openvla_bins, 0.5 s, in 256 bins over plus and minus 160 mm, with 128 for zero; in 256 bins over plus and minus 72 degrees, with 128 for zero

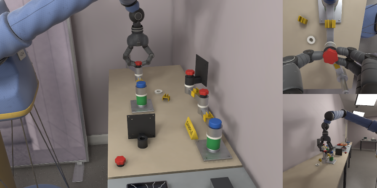R -14 -153 1564, 3 91 42, -100 4 0, 29, tips 0 -27 158, 15 24 160, -15 25 160. Base. Camera 712, -3 -90 -44

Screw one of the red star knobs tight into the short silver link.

128 129 127 130 212 167 24 128 128 128 128 127 128 128 127 127 128 128 128
